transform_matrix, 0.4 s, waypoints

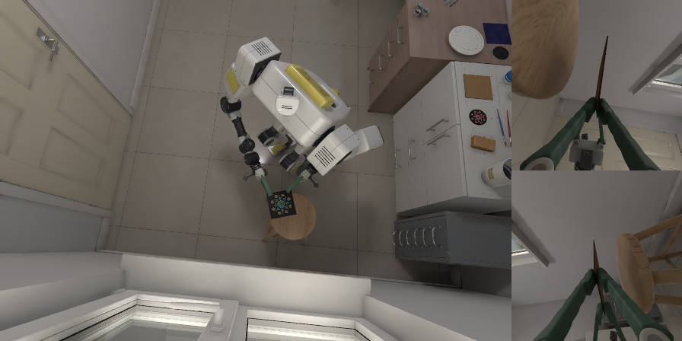R 429 206 546, 23 97 0, 0 0 -100, 2. L 334 255 545, 100 3 -1, 1 1 100, 2. Camera 706 385 2235, -17 -20 -96, -77 64 1
right matrix: 0.974 0.002 0.228 0.429 -0.228 -0.005 0.974 0.206 0.003 -1.000 -0.004 0.546; gripper: 0.002
left matrix: -0.031 0.008 0.999 0.334 1.000 0.006 0.031 0.255 -0.006 1.000 -0.009 0.545; gripper: 0.002

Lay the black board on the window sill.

right matrix: 0.956 -0.002 0.295 0.549 -0.295 -0.005 0.956 0.190 0.000 -1.000 -0.005 0.604; gripper: 0.000
left matrix: 0.034 0.003 0.999 0.458 0.999 0.008 -0.034 0.247 -0.008 1.000 -0.003 0.603; gripper: 0.000
